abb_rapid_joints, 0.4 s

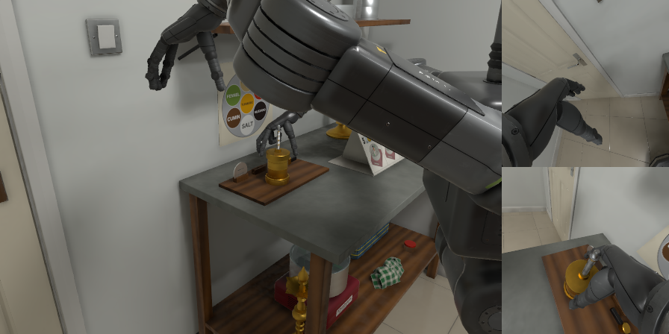R joints 108 85 -117 89 -56 48 160, 446 -442 114, -10 35 -93, 97 26 -1, 96, tips 15 -9 124, 24 102 125, 7 102 125, -10 40 62, -21 39 57. L joints 120 18 -83 80 -100 93 -119, 531 32 410, 0 0 -100, -100 0 0, 96, tips 15 12 123, 21 -106 124, 4 -106 125, -13 -107 122, -28 -104 102. Torso joints 291. Base. Camera 251 674 530, 23 -89 -38, -97 -25 0
T_ROB_R: MoveAbsJ [107.6,84.6,-117.1,88.7,-55.5,47.8,159.9], vmax, fine, tool0;
T_ROB_R: g_MoveTo 95.8;
T_ROB_R: Set_thumb [15.1,-8.6,123.9];
T_ROB_R: Set_index [24.0,102.1,125.3];
T_ROB_R: Set_middle [6.7,102.4,124.9];
T_ROB_R: Set_ring [-10.0,40.0,62.4];
T_ROB_R: Set_little [-21.4,39.1,57.3];
T_ROB_L: MoveAbsJ [120.0,17.9,-82.8,80.0,-99.6,92.6,-118.5], vmax, fine, tool0;
T_ROB_L: g_MoveTo 96.0;
T_ROB_L: Set_thumb [15.1,12.0,123.1];
T_ROB_L: Set_index [21.1,-105.7,124.2];
T_ROB_L: Set_middle [4.0,-106.2,125.3];
T_ROB_L: Set_ring [-12.5,-106.9,121.5];
T_ROB_L: Set_little [-28.1,-104.4,102.2];
Set_torso [290.8];
Set_base [0.0,0.0,0.0];

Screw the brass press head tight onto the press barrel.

T_ROB_R: MoveAbsJ [100.5,65.4,-115.8,59.8,-35.4,80.2,112.6], vmax, fine, tool0;
T_ROB_R: g_MoveTo 95.3;
T_ROB_R: Set_thumb [15.4,-8.2,124.0];
T_ROB_R: Set_index [23.9,101.5,125.3];
T_ROB_R: Set_middle [6.8,102.6,124.8];
T_ROB_R: Set_ring [-9.9,40.0,65.8];
T_ROB_R: Set_little [-21.3,38.9,60.0];
T_ROB_L: MoveAbsJ [120.0,17.9,-82.8,80.0,-99.6,92.7,-118.6], vmax, fine, tool0;
Set_base [0.1,0.1,0.0];
